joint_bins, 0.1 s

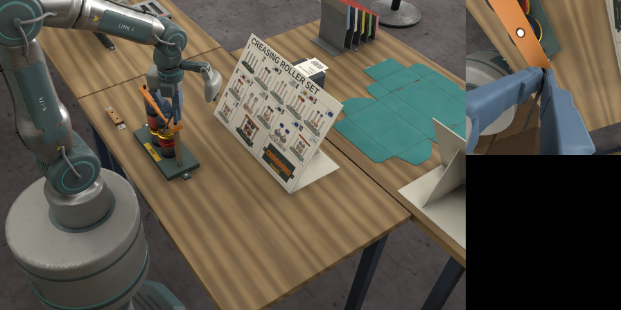R joints 6 -8 133 0 55 141, 340 -31 217, -1 0 -100, 55 -83 -1, 4. Torso joints 158. Base. Camera -264 -873 1111, 49 50 -71, 71 -70 0

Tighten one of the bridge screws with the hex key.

128 129 127 128 128 87 0 128 128 128 128
